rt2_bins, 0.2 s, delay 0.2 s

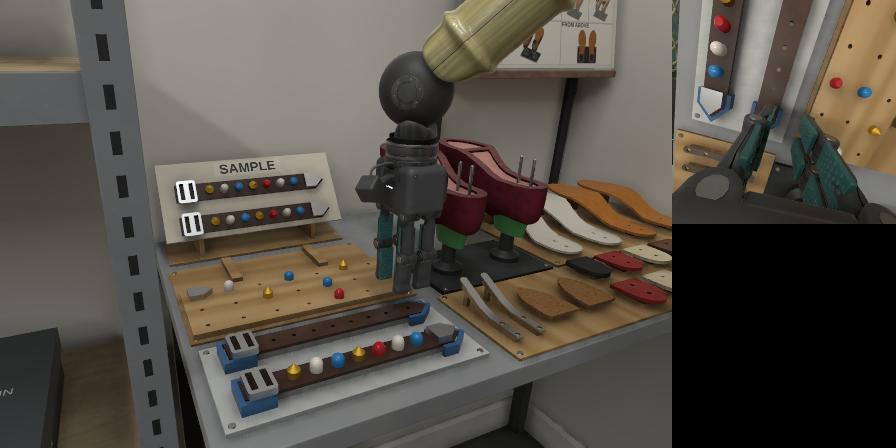R 761 -126 50, 0 0 -100, 100 -3 0, 31. Camera 291 218 325, 83 -43 -35, -45 -89 2

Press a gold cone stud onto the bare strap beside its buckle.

0 162 130 127 128 128 128 185
